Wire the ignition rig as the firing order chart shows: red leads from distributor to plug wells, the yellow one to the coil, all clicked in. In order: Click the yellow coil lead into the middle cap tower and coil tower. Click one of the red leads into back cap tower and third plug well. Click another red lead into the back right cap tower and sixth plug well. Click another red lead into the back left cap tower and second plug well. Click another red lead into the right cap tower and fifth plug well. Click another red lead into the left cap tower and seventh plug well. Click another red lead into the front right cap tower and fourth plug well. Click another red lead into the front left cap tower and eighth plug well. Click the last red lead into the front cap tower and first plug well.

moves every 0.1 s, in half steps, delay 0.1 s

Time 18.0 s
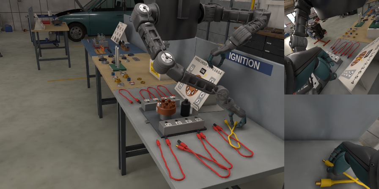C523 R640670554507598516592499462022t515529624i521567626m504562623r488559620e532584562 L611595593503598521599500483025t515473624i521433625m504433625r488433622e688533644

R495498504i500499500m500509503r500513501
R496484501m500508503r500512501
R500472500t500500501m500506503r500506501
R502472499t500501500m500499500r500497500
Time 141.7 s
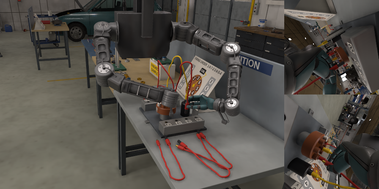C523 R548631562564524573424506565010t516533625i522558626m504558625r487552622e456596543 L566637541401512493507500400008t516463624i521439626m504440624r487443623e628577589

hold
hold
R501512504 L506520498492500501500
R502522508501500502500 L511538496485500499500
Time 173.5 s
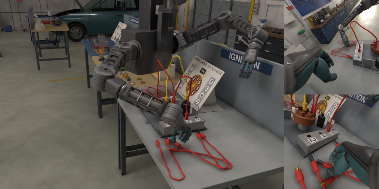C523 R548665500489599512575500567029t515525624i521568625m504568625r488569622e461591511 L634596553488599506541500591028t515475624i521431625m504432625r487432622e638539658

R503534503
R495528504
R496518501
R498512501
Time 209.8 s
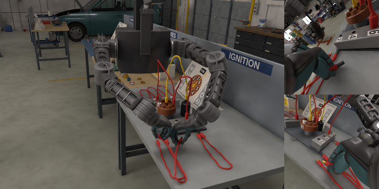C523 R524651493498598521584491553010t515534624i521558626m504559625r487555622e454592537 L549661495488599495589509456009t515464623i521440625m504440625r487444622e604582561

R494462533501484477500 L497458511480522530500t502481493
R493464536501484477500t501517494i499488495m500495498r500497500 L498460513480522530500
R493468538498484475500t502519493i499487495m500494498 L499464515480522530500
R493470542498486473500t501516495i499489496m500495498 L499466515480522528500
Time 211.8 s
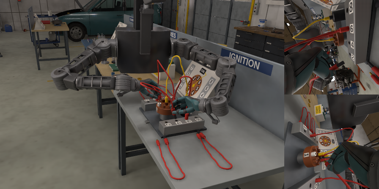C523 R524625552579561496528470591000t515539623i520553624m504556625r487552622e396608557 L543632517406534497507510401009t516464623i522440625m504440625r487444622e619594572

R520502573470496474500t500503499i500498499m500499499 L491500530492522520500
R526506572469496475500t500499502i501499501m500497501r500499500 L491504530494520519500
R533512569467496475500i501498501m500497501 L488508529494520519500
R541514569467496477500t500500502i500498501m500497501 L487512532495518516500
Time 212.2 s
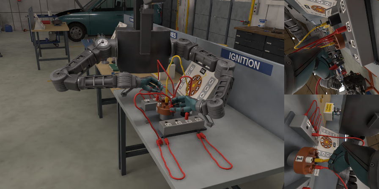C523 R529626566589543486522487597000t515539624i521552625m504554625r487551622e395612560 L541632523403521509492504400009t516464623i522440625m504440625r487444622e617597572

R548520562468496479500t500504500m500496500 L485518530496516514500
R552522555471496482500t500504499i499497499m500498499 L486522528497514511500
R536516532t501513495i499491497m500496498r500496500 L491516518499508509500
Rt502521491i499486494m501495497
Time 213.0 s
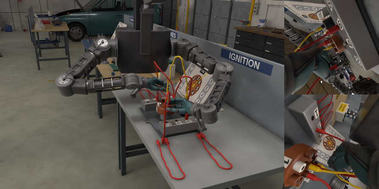C523 R538629577594529482519502598000t514544623i522550625m505550625r487547622e401617558 L538635529402513518482500402009t516464623i522440625m504440625r487444622e615601572

Ri498487494
L500500500
R500500500t502513494i499491496m500497498
Rt501504498i500496499m499500500
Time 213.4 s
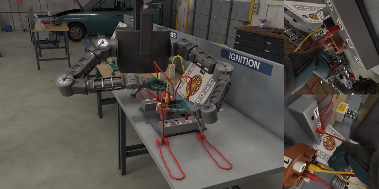C523 R538629577594529482519502598000t514544623i521551625m505550625r487551622e401617558 L538635529402513518482500402009t516464623i522440625m504440625r487444622e615601572

Rt501499499i500499499m499501500
Rt500500499 L500496500
L500492500
L499482498
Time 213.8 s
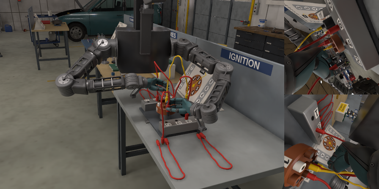C523 R538629577594529482519502598000t513540623i521548625m504550625r487551622e401617558 L538634529403513518482501402009t516464623i522440625m504440625r487444622e616600572

Rt501503499 L497476497
L496466495
L496460495
Ri501502500 L496454493
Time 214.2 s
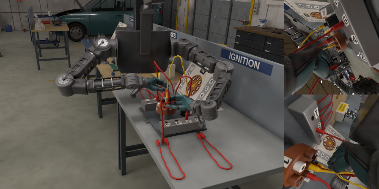C523 R538629577594529482519502598000t513540623i521548625m504551625r487551622e401617558 L537627528403513518482500402009t516464623i522440625m504440625r487444622e616598571

L496454493
L496450493
L496450493
L496452495
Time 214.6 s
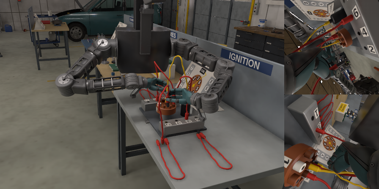C523 R538629577594529482519502598000t513540623i522548625m504551625r487551622e401617558 L536617526403513518482501402008t516464623i522440625m504440625r487444622e617595571

L494454496
L494460496
L496466495
L499474496
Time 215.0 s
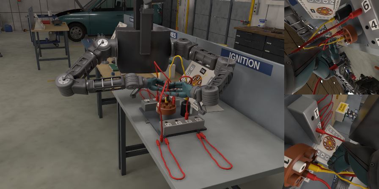C523 R538629577594529482519502598000t513540623i522548625m504551625r487551622e401617558 L535609526403513518482501402008t516464623i522440625m504440625r487444622e616592570

L499482496e499486496
L499490498
hold
hold
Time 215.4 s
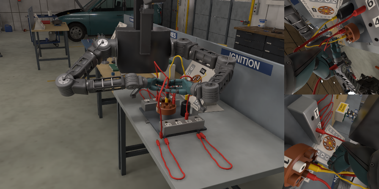C523 R538629577594529482519502598000t513540623i522548625m504551625r487551622e401617558 L535608525403513518482501402008t516464623i522440625m504440625r487444622e616590570

hold
hold
hold
hold
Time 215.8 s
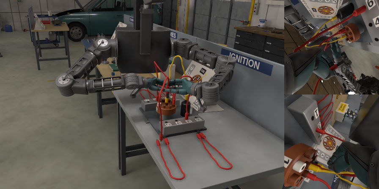C523 R538629577594529482519502598000t513540623i522548625m504551625r487551622e401617558 L535608525402513518482501402008t516464623i522440625m504440625r487444622e616590570

hold
hold
hold
hold
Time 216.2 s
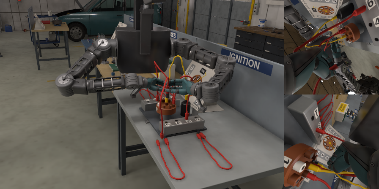C523 R538629577594529482519502598000t513540623i522548625m504551625r487551622e401617558 L535608525402513518482501402008t516464623i522440625m504440625r487444622e616590570

hold
hold
hold
hold
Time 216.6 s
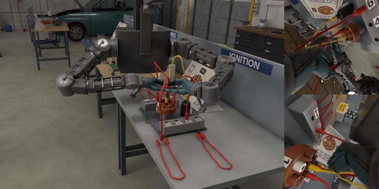C523 R538629577594529482519502598000t513540623i522548625m504551625r487551622e401617558 L535608525402513518482501402008t516464623i522440625m504440625r487444622e616590570

hold
hold
hold
hold
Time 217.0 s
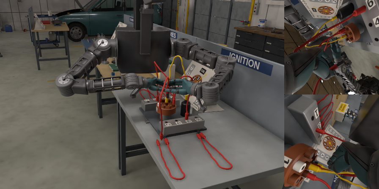C523 R538629577594529482519502598000t513540623i522548625m504551625r487551622e401617558 L535608525402513518482501402008t516464623i522440625m504440625r487444622e616590570

hold
hold
hold
hold
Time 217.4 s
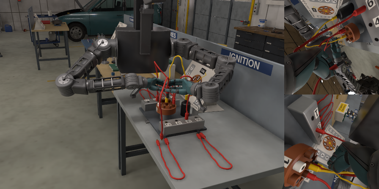C523 R538629577594529482519502598000t513540623i522548625m504551625r487551622e401617558 L535608525402513518482501402008t516464623i522440625m504440625r487444622e616590570

hold
hold
hold
L498496501
L498490501
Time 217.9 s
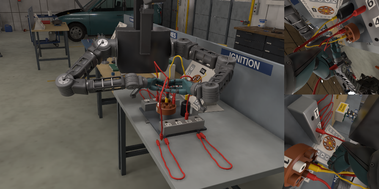C523 R538629577594529482519502598000t513540623i522548625m504551625r487551622e401617558 L535608525402513518482501402008t516464623i522440625m504440625r487444622e616590570

L496480501
L496472501
L495464504
L493460504
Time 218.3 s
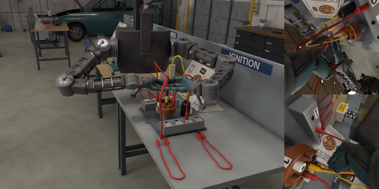C523 R538629577594529482519502598000t513540623i522548625m504551625r487551622e401617558 L534603526402513518482501402008t516464623i522440625m504440625r487444622e617588570

L491454505
L490450503
L490450503
L491452505
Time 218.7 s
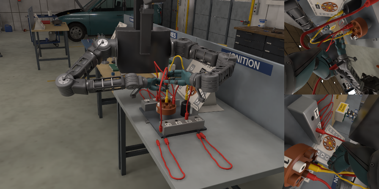C523 R538629577594529482519502598000t513540623i522548625m504551625r487551622e401617558 L533594526402513518482501402008t516464623i522440625m504440625r487444622e617585569

L491452505
L493456504
L494462502e499476498
L494468502e500480500
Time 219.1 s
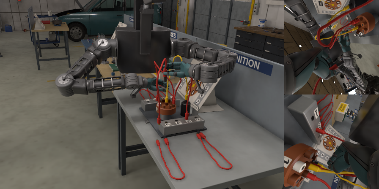C523 R538629577594529482519502598000t513540623i522548625m504551625r487551622e401617558 L531585527403513518482500402008t516464623i522440625m504440625r487444622e617581569

L496476501
L496484501
Ri500501500
L500496500
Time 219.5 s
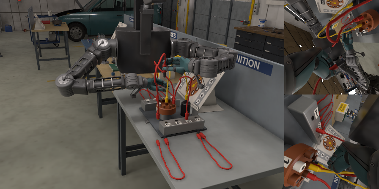C523 R538629577594529482519502598000t513540623i522548625m504551625r487551622e401617558 L530580528403513518482501402008t516464623i522440625m504440625r487444622e617579569

hold
hold
hold
hold
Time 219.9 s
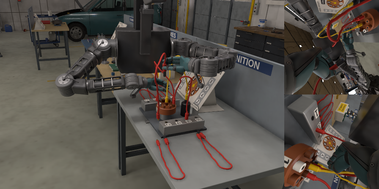C523 R538629577594529482519502598000t513540623i522548625m504551625r487551622e401617558 L530580528403513518482501402008t516464623i522440625m504440625r487444622e617579569

hold
Ri500502500
hold
hold
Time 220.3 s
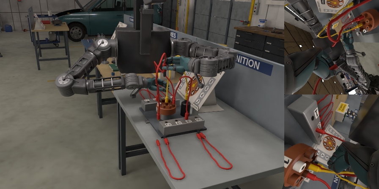C523 R538629577594529482519502598000t513540623i521548625m504551625r487551622e401617558 L530580528403513518482501402008t516464623i522440625m504440625r487444622e617579569

hold
R481504487i501503501
R461508471t501500499i501505501m500503500r500503500
R441510450t501492501i501512503m500509501r500508500
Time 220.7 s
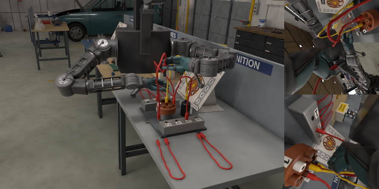C523 R535630574594529482519502598000t513540623i522549625m504551625r487551622e397617561 L531580528403513518482501402008t516464623i522440625m504440625r487444622e617579569

R434510433503504501500t501486501i501517501m500513500r500514500
R433508417505512503500t501487501i500518501m500513500r501510499
R434506408508522506500r500509500
R442504401511532509500i499506499r500505500
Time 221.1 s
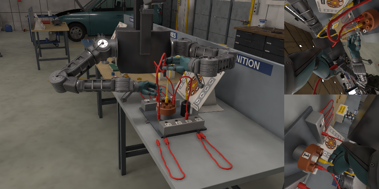C523 R523631561592531477524500597022t514527624i522565627m504564625r488563621e386613569 L530580528402513518482501402008t516464623i522440625m504440625r487444622e617579569

R452502398511536509500i499501499
R464498396506540506500
R475498397502542506500t500501500
R487498401495542504500i500499500
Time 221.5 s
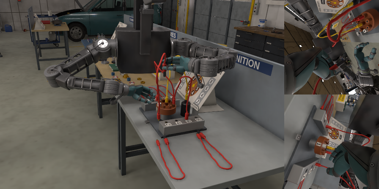C523 R514632539582538457548496588027t515526624i521567626m504567625r487567622e382608572 L530580528402513518482501402008t516464623i522440625m504440625r487444622e617579569

R497502406489540499500
R509504419486536496500
R520506432485530494500
R529508455487520494500
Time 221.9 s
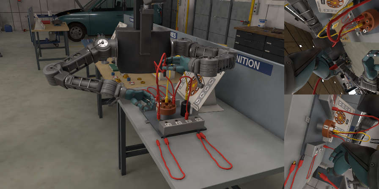C523 R513632520568534435569501572025t515527624i521566626m504567625r487568622e384606568 L530580528403513518482501402008t516464623i522440625m504440625r487444622e617579569

R533512472490512495500
R523508488
hold
hold
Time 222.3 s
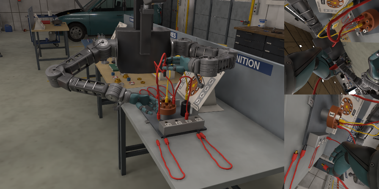C523 R519633515564528428574503567025t515527624i521566626m504567625r487568622e387606564 L531580528403513518482501402008t516464623i522440625m504440625r487444622e617579569

R499502503
hold
R501504497501494497500
R499504492503484495500
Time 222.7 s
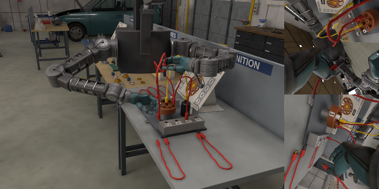C523 R518633515564528428574503567025t515527624i521566626m504567625r487568622e387608565 L530580528403513518482501402008t516464623i522440625m504440625r487444622e617579569

R498502488505476490500
R498500486504472488500
R498500486504470488500 L500500500
R497500484504468488500
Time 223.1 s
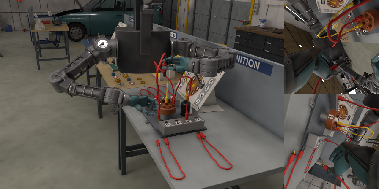C523 R518634513577526441562496578025t515527624i521566626m504567625r487568622e392619568 L530580528403513518482501402008t516464623i522440625m504440625r487444622e617579569

R497500484504470488500
R499502485506470487500
R499502485504470488500
R499502484504470488500
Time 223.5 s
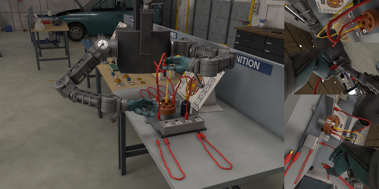C523 R518634511591519463540487591025t515527624i521566626m504567625r487568622e400624565 L530580528403513518482501402008t516464623i522440625m504440625r487444622e617579569

R499502484504470488500
R499504485506470487500
R499502485505470490500
R501502485505470490500
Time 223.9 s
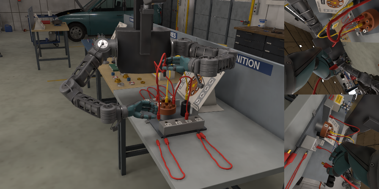C523 R518634509597513481522482596025t515527624i521566626m504567625r487568622e410626559 L530580528403513518482501402008t516464623i522440625m504440625r487444622e617579569

R501502485505470490500
R501504485504470488500
R506504487505474490500
R519502494
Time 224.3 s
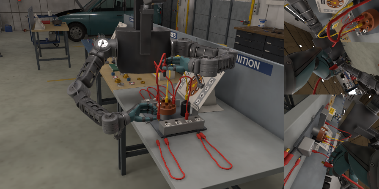C523 R518634507600505502499478598025t515527624i521566626m504567625r487568622e423625552 L530580528403513518482501402008t516464623i522440625m504440625r487444622e617579569

R527502500
R524502503
R515500501500500500500
hold
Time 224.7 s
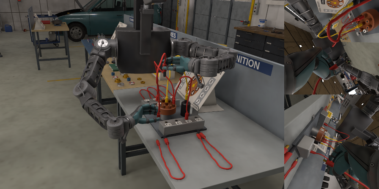C523 R523635507600504506495477597025t515527624i521566626m504567625r487568622e428624550 L530580528403513518482501402008t516464623i522440625m504440625r487444622e617579569

R502500499
hold
hold
Rt500502501i500495500m500497501r500496500
Rt500504501i500494500m500496501r500495500
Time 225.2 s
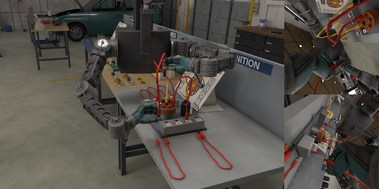C523 R524635507600504506495477597024t515527624i521566626m504566625r487567622e428624550 L530580528403513518482501402008t516464623i522440625m504440625r487444622e617579569

Rt500504500i500494499m500495500r500495500
Rt500506500i500494500m500494500r500495500
Rt500506500i500494500m500494500r500495500
Rm500495500r500495500
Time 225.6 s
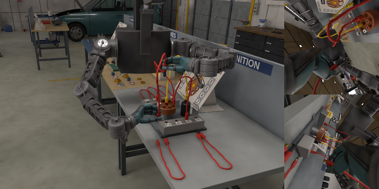C523 R523635507600504506495477597012t515532625i521558626m504559626r487560622e428624550 L530580528403513518482501402008t516464623i522440625m504440625r487444622e617579569

Rt500500499i500498500m500494500r500495500
Ri500499499m500494499r500495500
Rt501510497i499494498m501498499r500493500
Rt502520495i499490497m501498498
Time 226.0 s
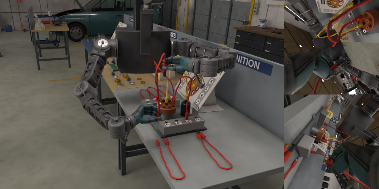C523 R523635507600504506495477597009t515532624i521556625m504555626r487554622e428624550 L530580528403513518482501402008t516464623i522440625m504440625r487444622e617579569

Rt503528491i499486495m501497497
Rt502525491i499485494m500494497
Rt502523491
hold
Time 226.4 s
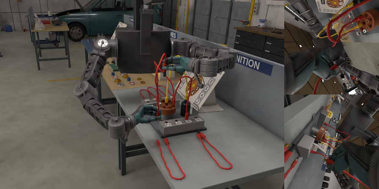C523 R523635507600504506495477597005t515537624i521557626m504556625r487552622e428624550 L530580528403513518482501402008t517464623i522440625m504440625r487444622e617579569

hold
Rm501494497r500498499
hold
R500494500
R500486500
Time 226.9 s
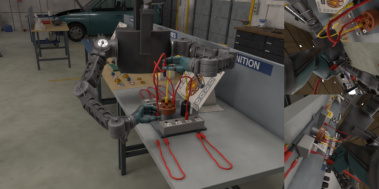C523 R524634507600504506495477597004t515537624i521557626m504555625r487551622e428624550 L530580528403513518482501402008t517464623i522440625m504441625r487444622e617579569

R499486498
hold
hold
hold
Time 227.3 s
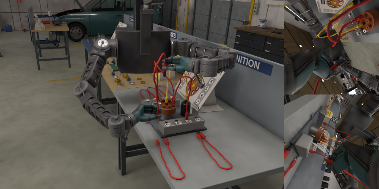C523 R523633507600504506495477597004t515537624i521557626m504555625r487551622e427624550 L530580528403513518482501402008t517464623i522440625m504440625r487444622e617579569

hold
hold
hold
hold
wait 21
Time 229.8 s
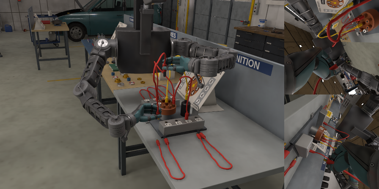C523 R523633507600504506495477597004t515537624i521557626m504555625r487551622e427624550 L530580528403513518482501402008t517464623i522440625m504440625r487444622e617579569

hold
hold
Lt500481492i499513495m500505498r501501499
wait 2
R499484523 L494496496
R498468547 L491494490498500501500
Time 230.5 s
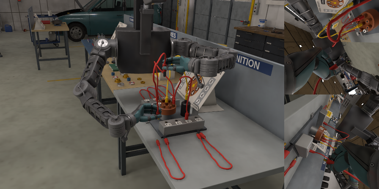C523 R524632508600504506495477597004t515537624i521557626m504555625r487551622e426624551 L530580527403513518482501402008t516463623i522440625m504440625r488445621e616579569

R496460571 L485500486
R495462582502502499500 L487514485497500503500
R496466598504504499500 L489532487497500503500
R497472608503504497500 L494550489497500503500
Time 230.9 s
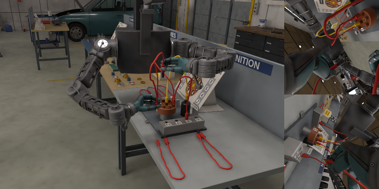C523 R523623526600504504498476597004t515537624i521557626m504555625r487550622e413627558 L528583524402512518482498402008t516463623i522440625m504440625r488445621e614580567

R500482616501504497500 L498568492497502503500
R502488615498504501500e440502547 L502580493497502503500
R506496616496506501500e445498545 L507592496497502503500
R510502615494504502500 L513600500497500503500
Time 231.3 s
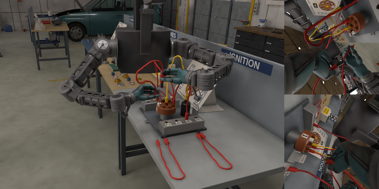C523 R523621547600504500501477597004t515538624i521557626m504555625r487550621e400628568 L528598523402510519481496402008t516463623i522440625m504440625r488445621e612587566

R516510613490504503500 L516608505
R522512606487504506500 L520610508499500503500
R532516597484502507500 L520610510e501540510
R541520588480502509500 L521608514e502536512
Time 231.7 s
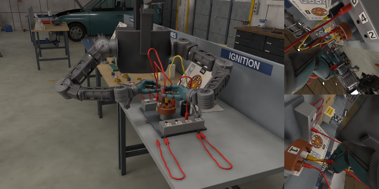C523 R528624568600508496505485599003t514538624i521557626m504555625r487550621e395628573 L531620525402508519481494402008t516464623i522440625m504440625r488444622e612596568

R558522567478500509500 L525596519e507534515
R566522546480500511500 L526580523e509530516
R566520521486500509500 L521552520e511520515
R553514502491500505500 L515526514e509510510
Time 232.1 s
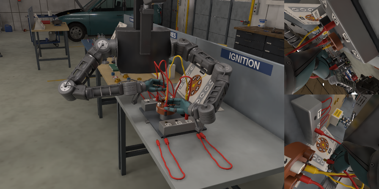C523 R540628579599513494506498600003t515538624i521557626m504555625r487550621e403629566 L536636529402508519481495402008t516464623i522440625m504440625r488444622e614602571

R530508496 L507510508500500500500e506504504
Le503500501
hold
hold
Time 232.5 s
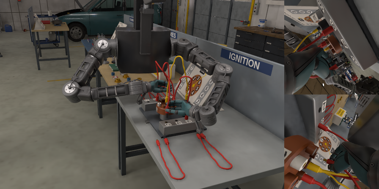C523 R543629578599514494506500600003t515538624i521558626m505554625r487550621e407630564 L537638530402508519481494402008t516464623i522440625m504440625r488444622e615602572

hold
hold
hold
hold
